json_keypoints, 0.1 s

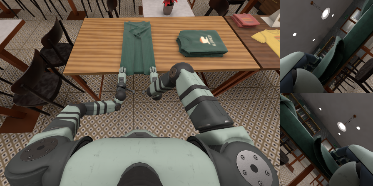R 593 -87 774, 77 3 -64, 64 3 77, 81, tips 13 -10 103, 18 89 104, 3 90 105, -11 90 102. L 592 116 772, 77 2 -64, -64 -2 -77, 81, tips 12 11 103, 18 -90 104, 3 -91 105, -10 -91 102. Base. Head 0 63. Camera 117 1 1399, 45 0 -89, 0 -100 0
{"right": {"points": [500.8, -90.6, 850.8, 560.8, -88.4, 735.4, 625.1, -85.0, 812.8], "thumb": [12.8, -10.4, 102.9], "index": [17.7, 89.2, 104.1], "middle": [3.2, 90.0, 105.5], "ring": [-10.6, 90.3, 102.3]}, "left": {"points": [499.7, 113.9, 849.1, 559.8, 115.2, 733.7, 624.1, 117.3, 811.0], "thumb": [12.2, 10.7, 102.9], "index": [17.6, -89.8, 103.8], "middle": [3.2, -90.7, 104.9], "ring": [-10.0, -90.5, 102.3]}, "base": [0.0, 0.0, 0.000], "head": [-0.002, 1.100]}

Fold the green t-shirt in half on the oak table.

{"right": {"points": [494.9, -90.8, 849.8, 554.6, -88.5, 734.2, 619.1, -85.1, 811.3], "thumb": [12.8, -10.3, 102.9], "index": [17.7, 86.8, 105.0], "middle": [3.2, 86.5, 106.2], "ring": [-10.6, 90.0, 102.4]}, "left": {"points": [493.6, 114.1, 846.4, 554.7, 115.9, 733.1, 615.1, 117.5, 804.0], "thumb": [12.2, 9.9, 103.4], "index": [17.4, -83.8, 105.8], "middle": [3.4, -83.7, 106.0], "ring": [-10.0, -90.4, 102.4]}, "base": [-0.2, 0.1, 0.000]}
